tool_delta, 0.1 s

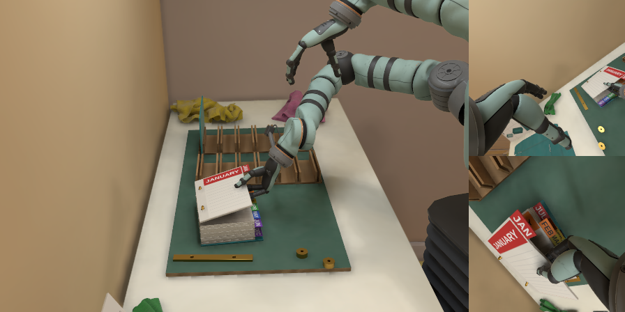R -9 694 1241, -94 17 -29, 18 98 -1, 0, tips 12 31 104, 20 42 105, 5 43 105. L 148 356 1088, 0 100 0, 97 0 23, 81, tips 13 10 103, 18 -89 104, 3 -90 105. Base. Camera 800, -1 44 90, 100 3 0

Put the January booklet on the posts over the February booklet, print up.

R500499500t500499500i500501500m500501500 L501498498498506494500
